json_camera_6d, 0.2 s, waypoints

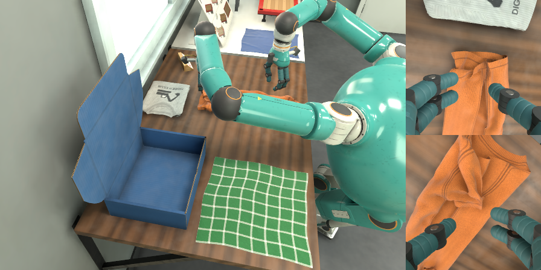R 269 -200 1142, -1 70 72, 44 65 -62, 39, tips 0 -29 145, 12 28 147, -12 28 147. L 7 -202 1165, 0 55 83, 9 -83 55, 34, tips 0 26 146, 12 -25 147, -12 -25 147. Base. Camera 825, 1 -69 -72
{"right": {"position": [0.269, -0.200, 1.142], "rotation": [0.898, -0.311, 0.312, 0.441, 0.647, -0.622], "gripper": 0.039, "thumb": [0.000, -0.029, 0.145], "index": [0.012, 0.028, 0.147], "middle": [-0.012, 0.028, 0.147]}, "left": {"position": [0.007, -0.202, 1.165], "rotation": [-0.996, -0.073, 0.049, 0.088, -0.829, 0.552], "gripper": 0.034, "thumb": [0.000, 0.026, 0.146], "index": [0.012, -0.025, 0.147], "middle": [-0.012, -0.025, 0.147]}, "base": [0.000, 0.000, 0.000]}

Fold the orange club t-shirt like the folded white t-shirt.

{"right": {"position": [0.269, -0.201, 1.143], "rotation": [0.898, -0.310, 0.313, 0.441, 0.647, -0.622], "gripper": 0.040, "thumb": [0.000, -0.029, 0.145], "index": [0.012, 0.028, 0.147], "middle": [-0.012, 0.027, 0.147]}, "left": {"position": [0.007, -0.202, 1.165], "rotation": [-0.996, -0.074, 0.049, 0.088, -0.828, 0.553], "gripper": 0.035, "thumb": [0.000, 0.027, 0.146], "index": [0.012, -0.025, 0.147], "middle": [-0.012, -0.025, 0.146]}, "base": [-0.001, -0.026, 0.097]}
